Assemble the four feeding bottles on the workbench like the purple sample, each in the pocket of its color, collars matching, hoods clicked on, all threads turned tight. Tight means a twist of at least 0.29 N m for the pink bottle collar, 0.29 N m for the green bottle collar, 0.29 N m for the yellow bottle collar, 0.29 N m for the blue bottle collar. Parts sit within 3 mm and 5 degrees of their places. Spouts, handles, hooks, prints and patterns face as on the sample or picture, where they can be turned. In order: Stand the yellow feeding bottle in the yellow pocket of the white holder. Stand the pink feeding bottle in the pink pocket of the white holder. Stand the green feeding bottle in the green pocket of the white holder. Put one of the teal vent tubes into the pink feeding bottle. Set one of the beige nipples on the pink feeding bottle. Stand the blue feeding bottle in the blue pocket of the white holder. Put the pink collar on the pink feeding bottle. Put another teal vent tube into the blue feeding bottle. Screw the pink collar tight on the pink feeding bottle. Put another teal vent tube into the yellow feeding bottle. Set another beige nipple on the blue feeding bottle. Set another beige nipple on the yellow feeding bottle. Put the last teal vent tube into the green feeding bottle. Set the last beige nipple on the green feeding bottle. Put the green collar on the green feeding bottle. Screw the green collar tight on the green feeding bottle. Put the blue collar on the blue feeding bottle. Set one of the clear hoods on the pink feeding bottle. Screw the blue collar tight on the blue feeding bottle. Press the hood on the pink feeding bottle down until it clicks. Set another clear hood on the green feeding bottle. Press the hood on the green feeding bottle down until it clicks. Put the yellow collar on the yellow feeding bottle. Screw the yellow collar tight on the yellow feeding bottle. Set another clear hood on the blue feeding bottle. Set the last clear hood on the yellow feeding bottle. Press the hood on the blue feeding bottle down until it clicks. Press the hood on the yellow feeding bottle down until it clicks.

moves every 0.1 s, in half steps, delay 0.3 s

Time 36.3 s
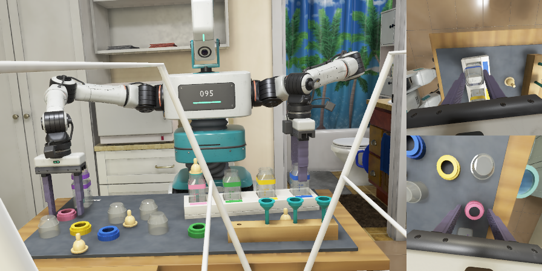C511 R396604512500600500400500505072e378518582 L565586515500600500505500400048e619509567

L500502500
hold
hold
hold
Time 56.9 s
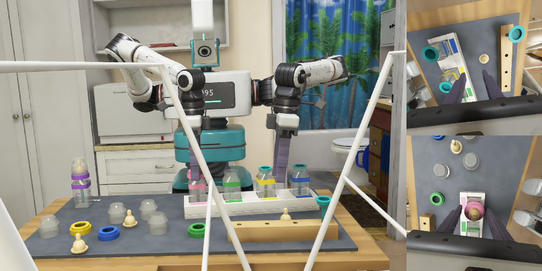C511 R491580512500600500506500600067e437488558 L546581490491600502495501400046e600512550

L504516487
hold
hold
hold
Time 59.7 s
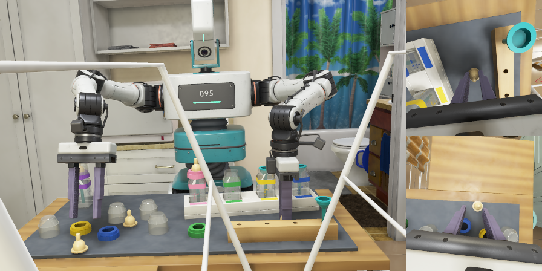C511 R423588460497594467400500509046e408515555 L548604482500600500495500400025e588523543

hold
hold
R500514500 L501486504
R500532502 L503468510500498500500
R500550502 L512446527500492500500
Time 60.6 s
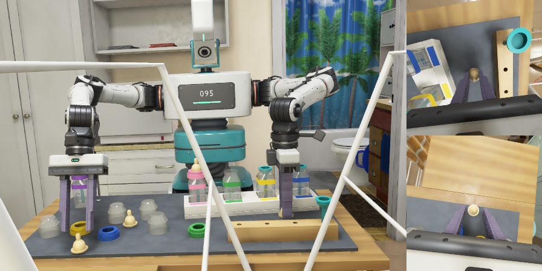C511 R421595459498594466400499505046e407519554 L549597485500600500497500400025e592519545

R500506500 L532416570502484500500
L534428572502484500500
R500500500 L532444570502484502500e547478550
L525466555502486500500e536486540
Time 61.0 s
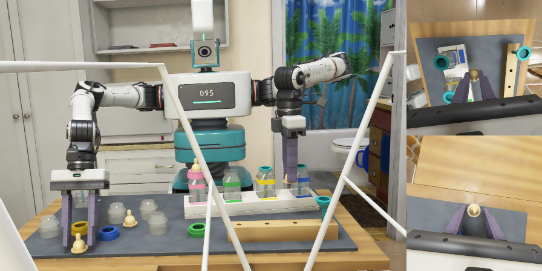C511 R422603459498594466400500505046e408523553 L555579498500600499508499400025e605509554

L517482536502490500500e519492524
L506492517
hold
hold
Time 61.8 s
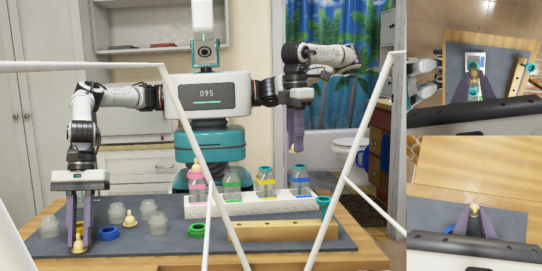C511 R422603459498594466400500505025e408523553 L562565514500600500521500402025e616503567

L512522502
L515534504
L510542503
L504536501
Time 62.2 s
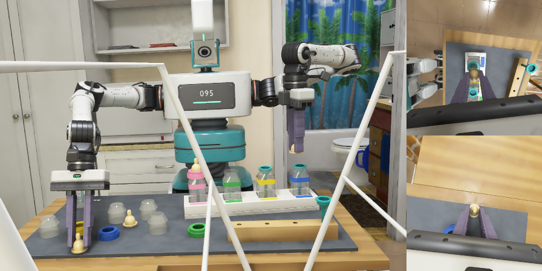C511 R422603459498594466400500505025e408523553 L563566514500600500521500402025e617504567

L502524500
L500514500
L500506500500500500516
L500502500
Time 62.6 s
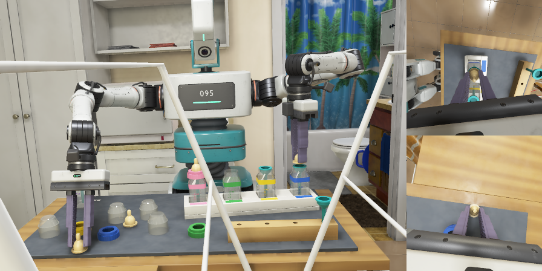C511 R422603459498594466400500505025e408523553 L565574515500600500521500402025e619508567

hold
hold
hold
hold
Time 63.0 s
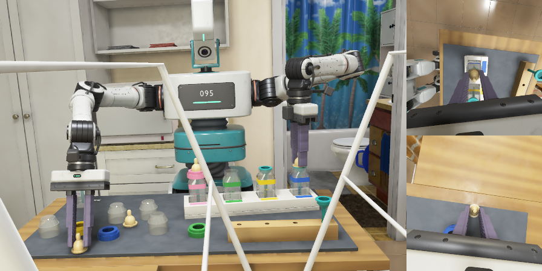C511 R422603459498594466400500505025e408523553 L565576515500600500521500402041e619508567

R506486503500498500500 L500488500
R517472510500496500500 L500472500
R541458523500492500500 L500448498
R567452536500488500500 L501434494500496502500e490472503
R589454547500482500500 L501444474499482504500
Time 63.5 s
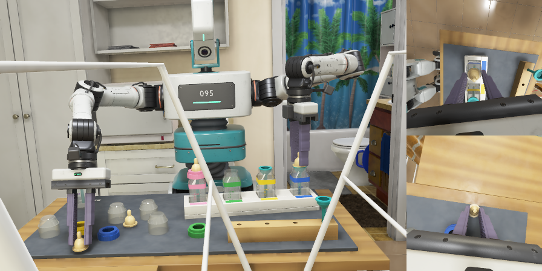C511 R423600460498594466400499504025e407521554 L565573515500600500521500402041e619508567

R598460552502480500500e502456512 L500468454497466508516
R600466553502480498500e507458509 L500492425494448513500
R602468555502480500500 L502512405490434515500
R602468555502480500500 L503524397488428516500
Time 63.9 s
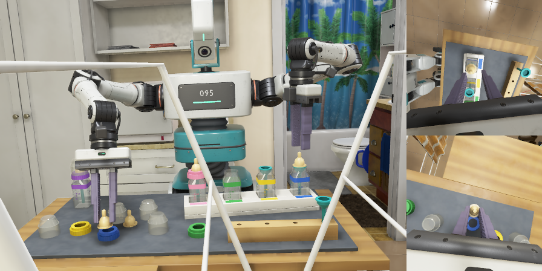C511 R439591468502594465400499493025e405513557 L565562511498600499530500405041e617504567

R604468553502480498500 L502532395486426514500e476510473
R602470553502480498500 L502534395483426510500e475508475
R602468555500480500500 L502534395481426509500e470510472
R602468555500480500500 L501534403481432507500e466510470
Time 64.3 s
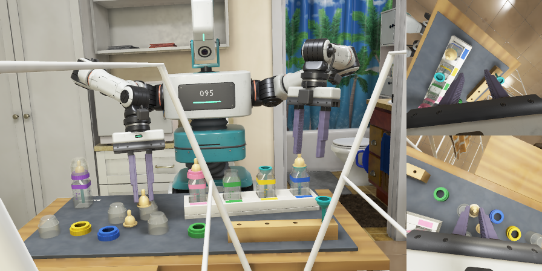C511 R461584480507594466402499478025e408505558 L566565491489599489572501431057e613505562

R602466553502480500500 L501530415482440504500e462508471
R600468553502480500500 L500520437486456502500
R602468553500478498500 L501512462490474501500
R602470555500478498500 L502506482494488501500
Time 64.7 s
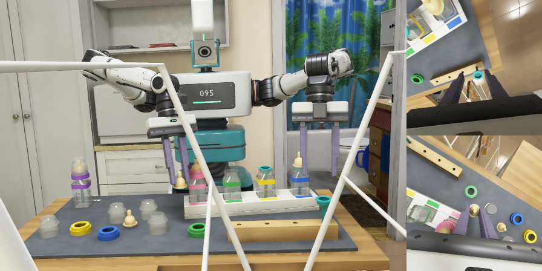C511 R484577492512594468407499464025e415499557 L566572469494596472597500477057e606507556

R602470555500480500500e560480496
R604476555502480500500e568482497
R604480553502480500500 L500500500
R598484552500480498500
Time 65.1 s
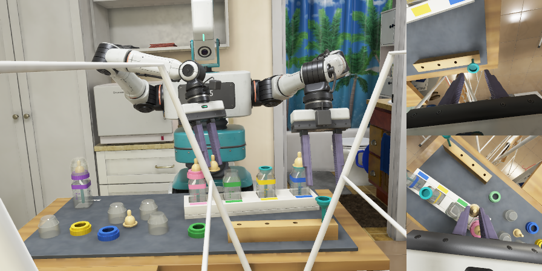C511 R506570504517594470414499449025e426494556 L566574462498594466600500495057e600508552

R589486547500482498500
R565490536500486498500
R539494521500492500500
R517496508
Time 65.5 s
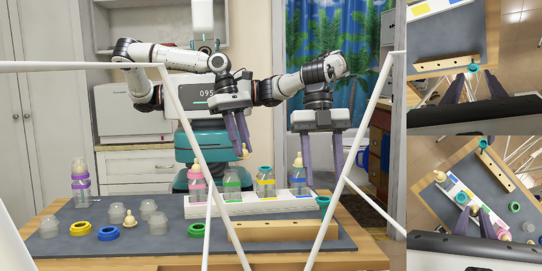C511 R528566515521594473422499437025e441491555 L566574462498594466600500495057e600508552

hold
R500500500500500498500
hold
hold
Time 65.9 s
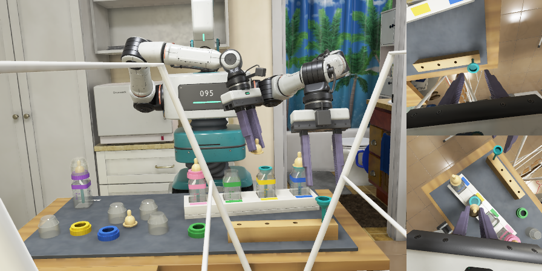C511 R536564520522594475426499433025e449491556 L566574462498594466600500494057e601508552

R505506493 L500510500
R512512486 L498520500
R519518477 L498532500
R523524473 L500536500
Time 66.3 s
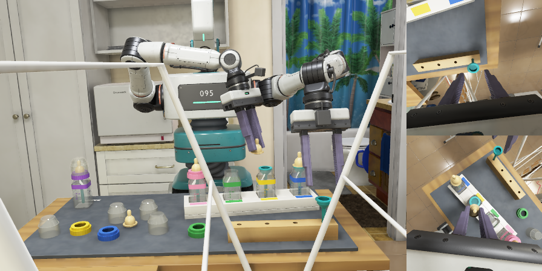C511 R536564519523594474426500433025e448491556 L566574462498594466600500494057e601508552

R517530480 L500530500
R509530491 L500520500
R502526498 L500508500
R500518500 L500504500500498500477
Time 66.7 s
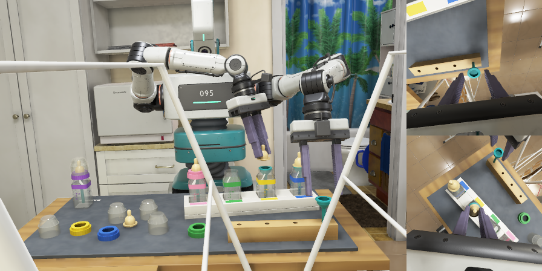C511 R540570514523594475426500433025e454496554 L566582462498594466600500494057e601511551

R500510500
R500506500500500500516
hold
hold
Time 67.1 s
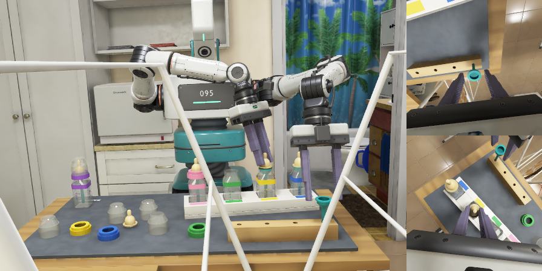C511 R540574514523594475426500433025e454498553 L566583462498594466600500495057e601512551

hold
hold
R500500500
hold
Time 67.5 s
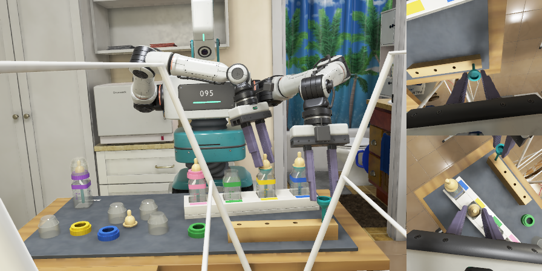C511 R540574514523594475426500433041e454498553 L566583462498594466600500495036e601512551

hold
R500486500
R500466500 L500498500
R496446499 L500486500
R486436498502502502500 L498468500
R459452491504506503500 L496444503e495472507
R429478483505510505504 L491428509e493462509
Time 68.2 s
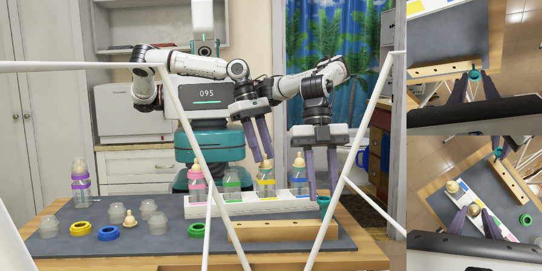C511 R540570514523594475426500433041e454497553 L566583462498594466600500495036e601512551

R404498478507514507500 L473434528
R390504474509518507500 L454450546
R383508473511520507500e432496505 L438460563
R383508473511518507500 L427466574
